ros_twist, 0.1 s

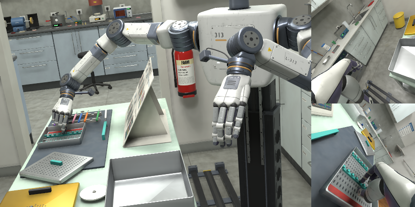R 291 -727 35, 28 -13 -95, 82 55 16, 6, tips 15 32 124, 15 62 125, 7 44 75, -10 40 66, -22 39 59. L 613 167 248, 0 0 -100, -100 0 0, 96, tips 15 12 123, 21 -106 124, 4 -106 125, -13 -107 122, -28 -104 102. Base. Camera 1487 538 631, -80 -52 -30, -51 85 -11

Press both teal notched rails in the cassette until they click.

right_twist: {linear: {x: 0.020, y: 0.010, z: 0.089}, angular: {x: 0.00, y: 0.00, z: 0.00}}
right_gripper: {position: 0.006}
right_thumb: {thumb_x: 0.000, thumb_y: 0.000, thumb_z: 0.000}
right_index: {index_x: 0.000, index_y: 0.000, index_z: 0.000}
right_middle: {middle_x: 0.000, middle_y: 0.000, middle_z: 0.000}
right_ring: {ring_x: 0.000, ring_y: 0.000, ring_z: 0.000}
right_little: {little_x: 0.000, little_y: 0.000, little_z: 0.000}
left_twist: {linear: {x: 0.000, y: 0.000, z: 0.000}, angular: {x: 0.00, y: 0.00, z: 0.00}}
left_gripper: {position: 0.096}
left_thumb: {thumb_x: 0.000, thumb_y: 0.000, thumb_z: 0.000}
left_index: {index_x: 0.000, index_y: 0.000, index_z: 0.000}
left_middle: {middle_x: 0.000, middle_y: 0.000, middle_z: 0.000}
left_ring: {ring_x: 0.000, ring_y: 0.000, ring_z: 0.000}
left_little: {little_x: 0.000, little_y: 0.000, little_z: 0.000}
cmd_vel: {linear: {x: 0.000, y: 0.000}, angular: {z: 0.00}}
